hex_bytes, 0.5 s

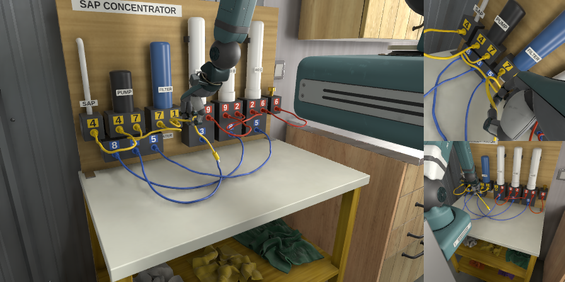R -59 219 790, -4 100 -3, -62 0 78, 0, tips 17 35 107, 20 52 108, 7 45 63. Camera 404, 0 32 95, 100 -1 0

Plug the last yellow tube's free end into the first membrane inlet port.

5ED59F6F47FD7F290BFEC800800800800800800800800800
